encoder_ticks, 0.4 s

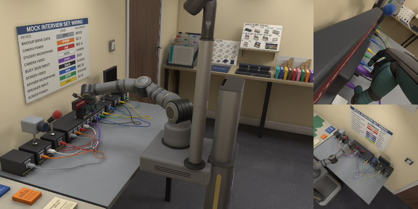R joints 36 77 66 57 74 -81 -59, 643 -184 110, 25 -2 -97, -5 -100 0, 33, tips 13 8 92, 13 71 93, 5 36 62. Torso joints 577. Base. Camera -249 1216 806, 30 -88 -36, -94 -34 4
2458,2928,2796,2696,2893,1130,1379,33,13,8,92,13,71,93,5,36,62,577,0,0,2048

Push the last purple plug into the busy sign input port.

2507,2879,2814,2782,2910,1107,1396,33,13,8,92,13,71,93,5,37,62,577,0,0,2048
